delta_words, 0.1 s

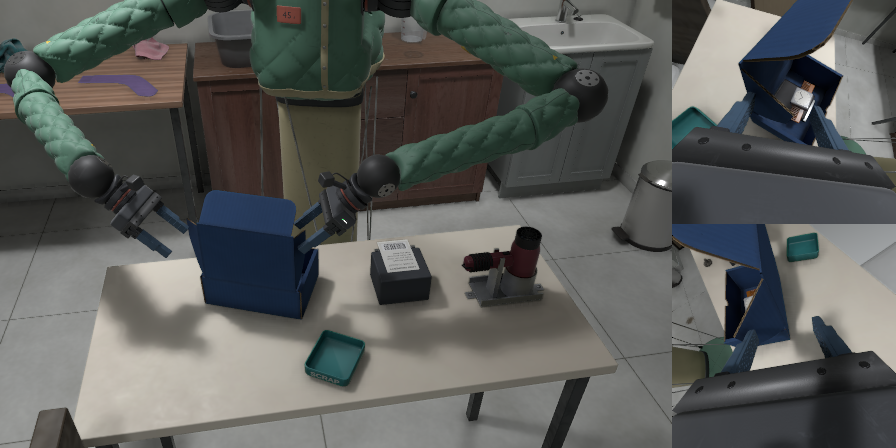R -344 775 990, 75 65 -17, -22 0 -98, 75. L -67 768 997, -76 64 -11, -15 1 99, 76. Base. Camera 964, 0 60 80, 100 0 0

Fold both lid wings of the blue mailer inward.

R right 17 away 8 tipaway 0 close 9 L right 0 tipaway 0 close 1 B500500500
